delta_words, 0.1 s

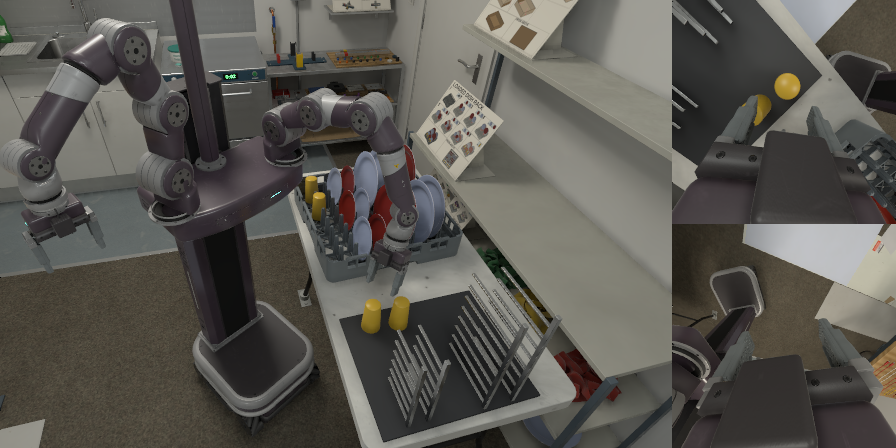R -529 638 644, -1 100 0, -70 -1 -72, 94. L 157 917 822, -19 94 -29, -77 4 63, 72. Base. Camera 1083, 2 65 76, 100 -3 0

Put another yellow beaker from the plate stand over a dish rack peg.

R right 0 L left 12 down 22 near 17 tipaway 3 cw 5 B500500500
